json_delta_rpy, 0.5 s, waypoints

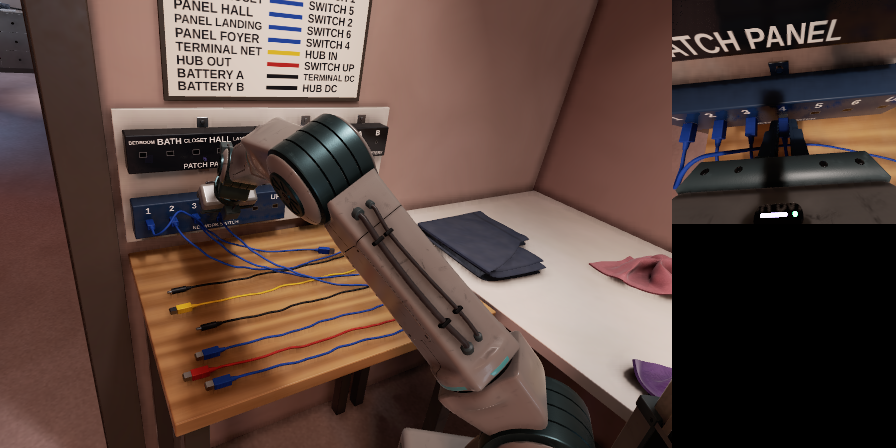R 587 -521 110, 38 -56 -73, -83 -56 0, 14. Base. Camera 300 335 555, 2 -89 -45, -99 -8 11

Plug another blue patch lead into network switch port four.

{"arm": {"position": {"x": 10.1, "y": -13.4, "z": -0.1}, "rotation": {"roll": -0.6, "pitch": -0.3, "yaw": 0.0}, "grip": 0.00}, "base": {"forward": -0.2, "left": 0.0, "turn_left": 0.0}}
